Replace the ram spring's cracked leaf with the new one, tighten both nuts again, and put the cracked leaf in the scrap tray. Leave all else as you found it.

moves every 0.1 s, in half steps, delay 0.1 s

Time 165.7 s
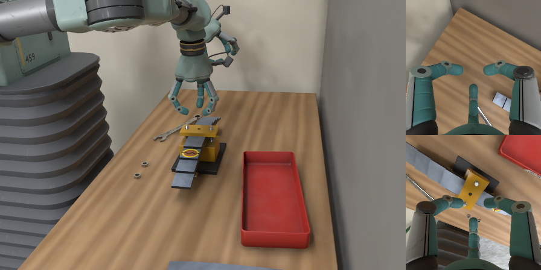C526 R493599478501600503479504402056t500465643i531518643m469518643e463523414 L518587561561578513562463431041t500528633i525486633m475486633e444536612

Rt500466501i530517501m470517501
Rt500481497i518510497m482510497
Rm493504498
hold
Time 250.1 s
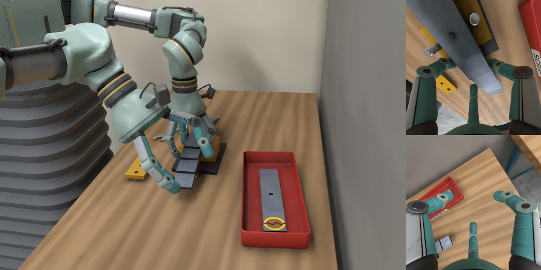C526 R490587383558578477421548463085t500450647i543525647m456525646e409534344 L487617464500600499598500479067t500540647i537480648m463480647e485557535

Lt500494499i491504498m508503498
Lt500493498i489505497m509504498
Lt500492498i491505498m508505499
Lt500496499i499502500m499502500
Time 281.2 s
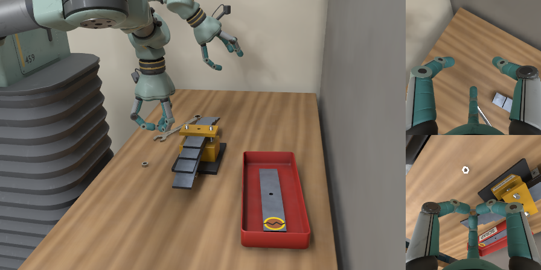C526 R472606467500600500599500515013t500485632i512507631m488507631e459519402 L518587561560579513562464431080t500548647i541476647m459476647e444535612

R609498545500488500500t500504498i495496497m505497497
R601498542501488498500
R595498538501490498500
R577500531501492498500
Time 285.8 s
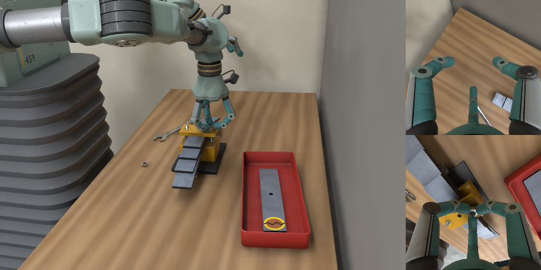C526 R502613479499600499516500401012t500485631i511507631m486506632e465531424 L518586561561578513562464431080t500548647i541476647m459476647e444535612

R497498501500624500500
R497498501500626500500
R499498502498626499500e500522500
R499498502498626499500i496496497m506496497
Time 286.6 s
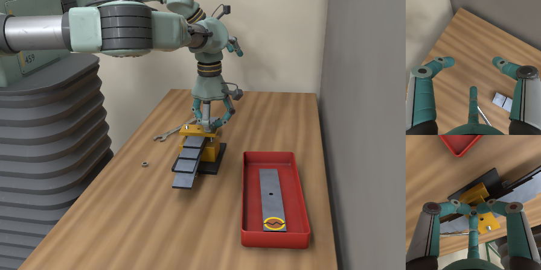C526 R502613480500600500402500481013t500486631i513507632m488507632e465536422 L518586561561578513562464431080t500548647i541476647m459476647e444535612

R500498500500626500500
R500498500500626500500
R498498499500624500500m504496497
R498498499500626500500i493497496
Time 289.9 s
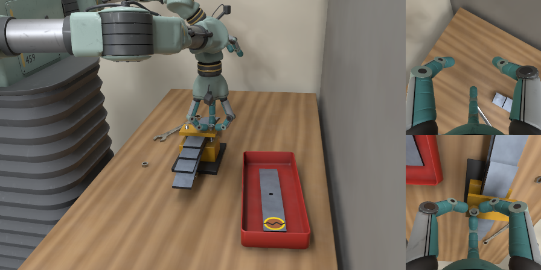C526 R502613480500600500411500546023t500481633i517509632m483510632e465538422 L518586561561579513562464431080t500548647i541476647m459476647e444535612

R497496498500370500500
R497496498500370500500
R497496498500368500500
R497496498500368500500
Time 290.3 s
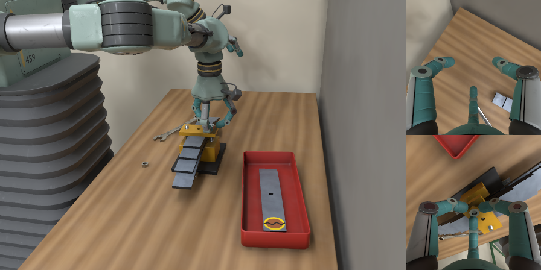C526 R502613480500600500405499468023t500481633i517509632m483510632e465535422 L518586561560579513562464431080t500548647i541476647m459476647e444535612

R497498498500368500500
R496498499502370501500
R497498498500370500500
R498496499500368500500
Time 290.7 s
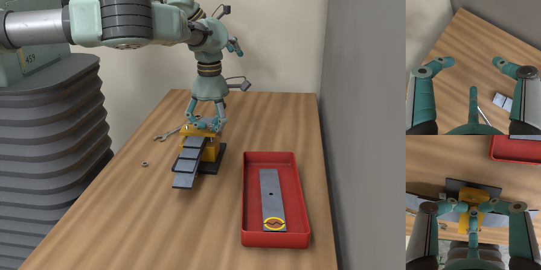C526 R502613480499600500458499409023t500481633i517509632m483510632e465533424 L518586561561579513562464431080t500548647i541476647m459476647e444535612

R497496498500368500500
R497496498500368500500
R497496498500370500500
R497496498500368500500
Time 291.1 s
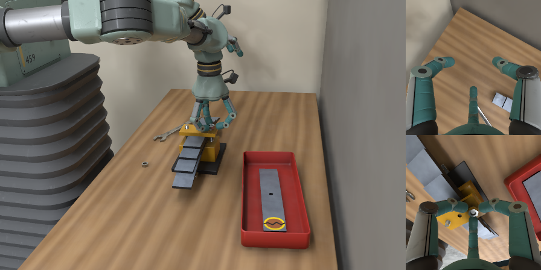C526 R502613480500600499536499407023t500481633i517509632m483510632e465530424 L518586561561579513562464431080t500548647i541476647m459476647e444535612

R497498498500368500500
R497498498500368500500
R496498499500370500500
R497496498500376500500
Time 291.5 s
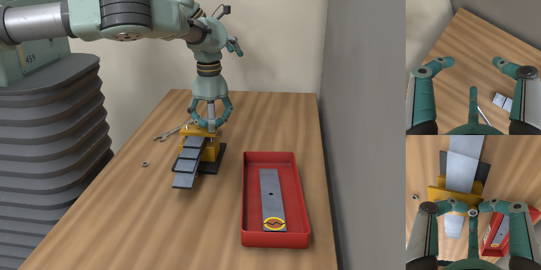C526 R502613480500600499592499462023t500481633i517509632m483510632e464529425 L518586561561579513562464431080t500548647i541476647m459476647e445535612

R498496499500414500500
R498496499500456500500
hold
R497498498t500504500i496498500m503498500
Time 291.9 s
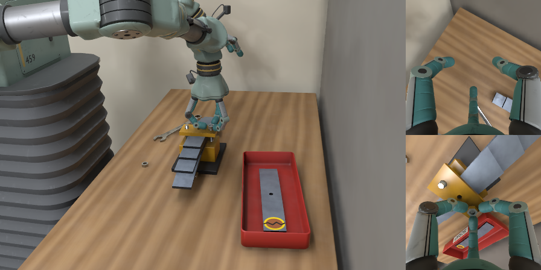C526 R502613480501600500600499509023t500481633i517509632m483510632e464528425 L518586561561579513562464431080t500548647i541476647m459476647e445535612

Rt500505500m504498500
Rt500505500i496498500m504498500
Rt500500499i499500500m501500500
Rt500501498i498499498m502499498
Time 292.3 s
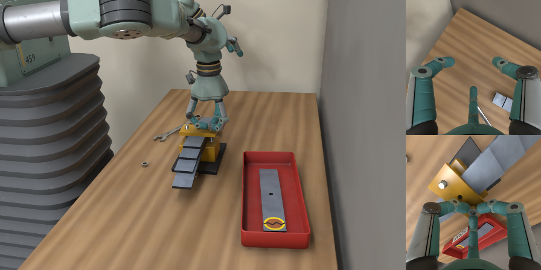C526 R502613480501600500600499509015t500484633i513508633m486508633e464528425 L518586561561578513562464431080t500548647i541476647m459476647e445535612

Rt500503497i495497496m505497496
R498498499500508500500t500505497i494496495m506496495
R497496498500544500500i495497497m505497497e502514501
R497496498500588500500t500503499i497499499m503498499
R497496498500618500500
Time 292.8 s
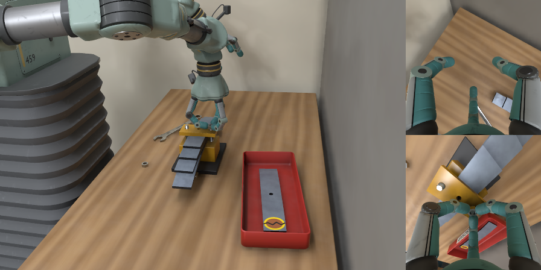C526 R502613480500600499600500495013t500485632i512506631m488508631e464528425 L518587561560579513562464431080t500548647i541476647m459476647e445535612

R497496498500628500500
R498496499501630498500t500504498i496498497m504497497
R497498501501632498500i495497497m504496497
R496498499501632498500m505496496
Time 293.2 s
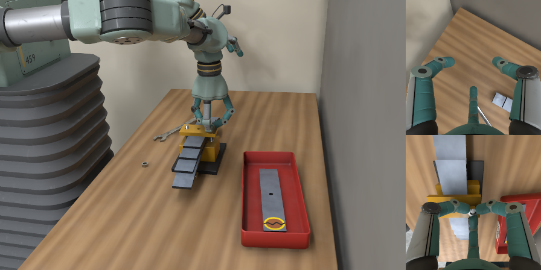C526 R502613480500600499568499426013t500485632i512507631m487508632e464530424 L518586561561579513562464431080t500548647i541476647m459476647e444535612

R496496499500632500500t500504498
R497496501500632500500
R497498501500632500500
R497498501500632500500
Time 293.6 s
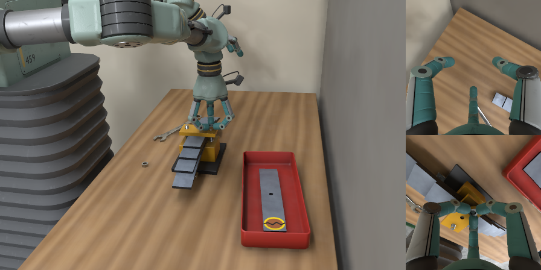C526 R502613479500600499493499400013t500486632i512507631m487508632e465532424 L518586561561579513562464431080t500548647i541476647m459476647e444535612

R497498501500630500500
R497496501500630500500
R497496501500630500500
R497496501501632498500
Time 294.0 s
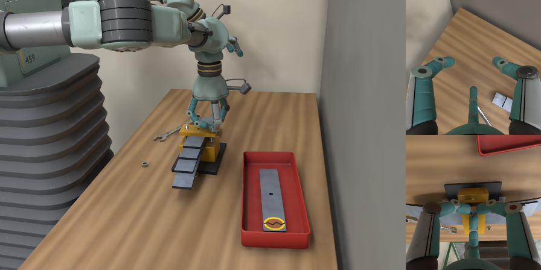C526 R502613479499600500423499436013t500486632i512507632m487508632e465534423 L518586561561578513562464431080t500548647i541476647m459476647e444535612

R497498501501632498500i495496496m505495496
R497498501500632500500i494496496
R497496501500632500500e500526500 Le504500498
R500496500500632500500m504495497
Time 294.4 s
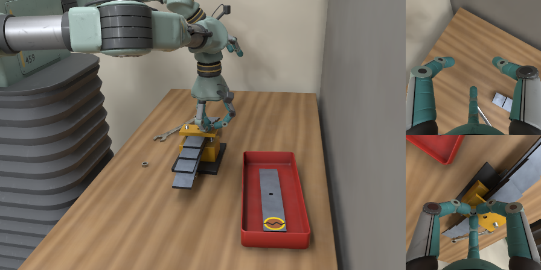C526 R501613479499600500401499511013t500486632i512507632m488508631e465536422 L518586561561578513562464431080t500548647i541476647m459476647e444535612

R500498500500630500500
R500498500500630500500
R500498500500632500500
R498496499500632500500
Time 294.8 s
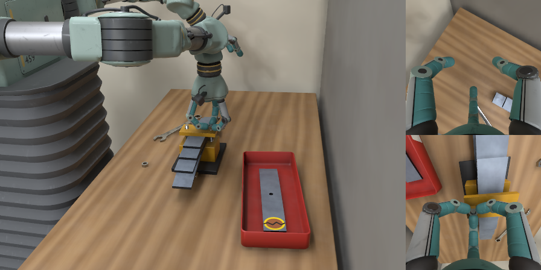C526 R501613480499600501439499579013t500485632i512507632m488507631e464540421 L518586561561578513562463431080t500548647i541476647m459476647e444535612

R498498499500632500500
R498498499498630499500
R498498499498624499500
R498498499500586500500
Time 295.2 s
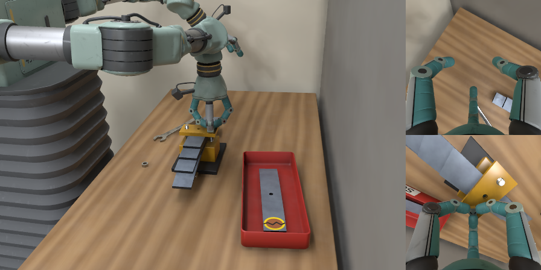C526 R501613480500600500515500599012t500485632i512506632m488507631e464544420 L518587561560579513562464431080t500548647i541476647m459476647e444535612

R498498499500544500500
Rt500504498i495498497m503498499
Ri495497496m503497498
Rt500504497m504497497
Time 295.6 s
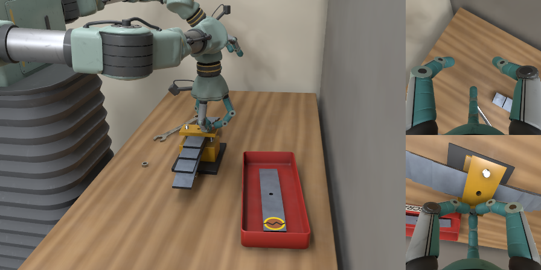C526 R502613480500600500542500591013t500485632i512506631m487507632e464546420 L518586561561578513562463431080t500548647i541476647m459476647e444535612

Rt500503498i496498497m503498498
Rt500501499i498499499m501499499
Rt500499500i500501500m499500500
Rt500498500i502501500m498501500
Rt500497500i503502500m497502500
Rt500497500m497502500
hold
R497496498i502501500
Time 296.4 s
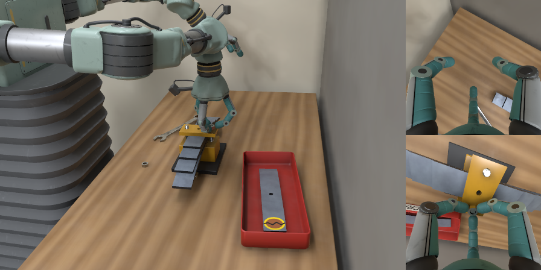C526 R502613480500600500542500591019t500481632i515508632m485508632e464546420 L518586561560579513562464431080t500548647i541476647m459476647e445535612

R497496498500494500500i502501501m499501501
R497496498500456500500
R497498498500412500500i501501501m499501501
R498496499501382498500
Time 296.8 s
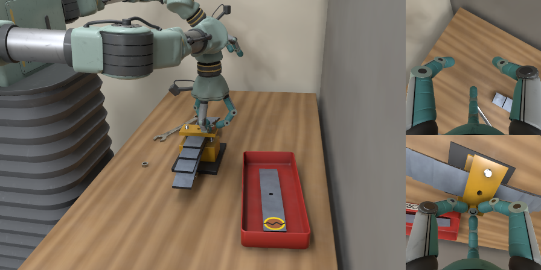C526 R502613480500600500535500594023t500480632i517509632m483509632e464545420 L518586561561579513562464431080t500548647i541476647m459476647e444535612

R498496499502372501500
R497498498500370500500
R497498498500368500500
R496498499500368500500
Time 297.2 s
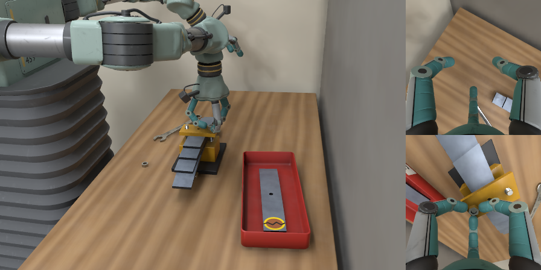C526 R502613480500600500462500593023t500480632i517509633m483510633e464541421 L518586561561579513562464431080t500548647i541476647m459476647e444535612

R498496499500368500500
R498496499500368500500
R497496498500368500500
R497496498500370500500
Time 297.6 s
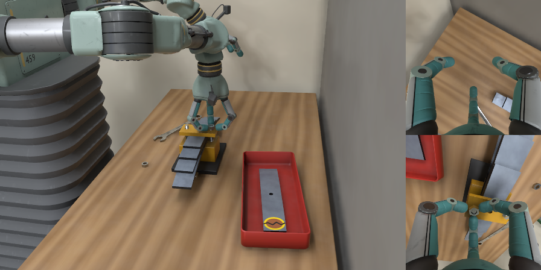C526 R502613480499600500407499536023t500480632i517509633m483510633e465537422 L518586561561579513562464431080t500548647i541476647m459476647e444535612

R497496498500370500500
R497498498500370500500
R497498498502368501500
R497498498500368500500
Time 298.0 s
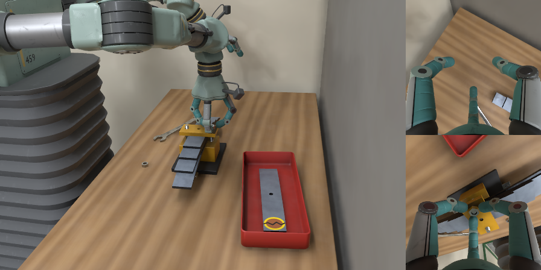C526 R502613480499600499409499459023t500480632i517510633m483510633e465534423 L518586561561579513562464431080t500548647i541476647m459476647e444535612

R498498499500368500500
R498496499500368500500
R497496498502368501500
R497496498502370501500
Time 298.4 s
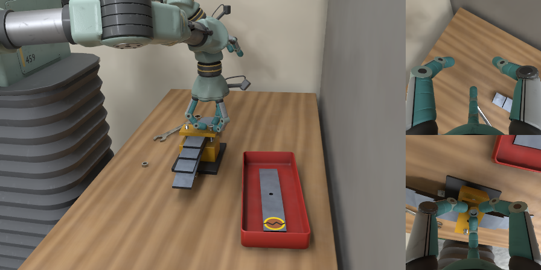C526 R502613480500600499467499405023t500480632i517510633m483510633e465532424 L518586561561579513562464431080t500548647i541476647m459476647e444535612

R497498498500370500500
R497498498501368498500
R497498498500368500500
R497496498500368500500
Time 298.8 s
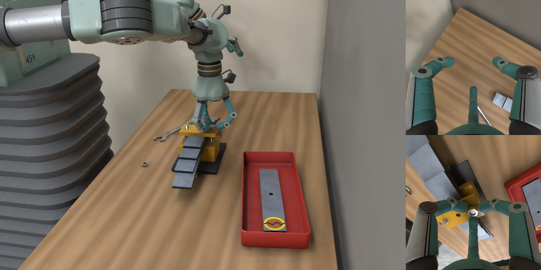C526 R502613480500600499545499411023t500480632i517510633m483510633e465530424 L518586561561579513562464431080t500548647i541476647m459476647e445535612

R498496499500370500500
R496496499500370500500
R497498498500376500500
R497498498500412500500
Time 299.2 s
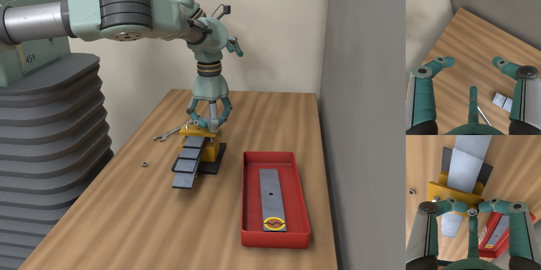C526 R502613480500600500596500471023t500480632i517510633m483510633e464529425 L518586561561579513562464431080t500548647i541476647m459476647e445535612

hold
hold
R497498498500498500500t500504500i496498500m504498500
Rt500505500
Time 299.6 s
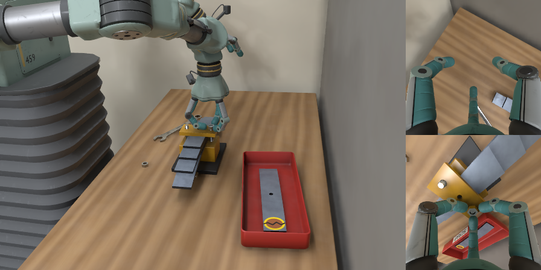C526 R502613480500600500600500509023t500480632i517510633m483510633e464528425 L518586561561579513562464431080t500548647i541476647m459476647e445535612

Rt500505500i495498500m504497500
Rt500499500i499499500m501499500
R498496499t500501499i498499498m502499498
Rt500503497i496497496m505497496
R498496499500508500500t500505497i494497495m506496495
